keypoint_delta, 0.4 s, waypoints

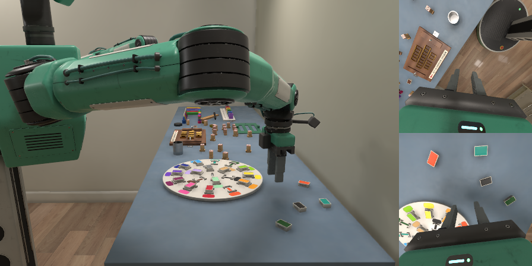R 200 313 752, 0 100 0, 15 0 -99, 41. L -214 166 1249, -1 100 -1, -91 -1 -42, 30. Base. Camera 387, 0 25 97, 100 1 0

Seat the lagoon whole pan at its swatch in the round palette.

R622513459509500501494499500 L500500500 B500500500
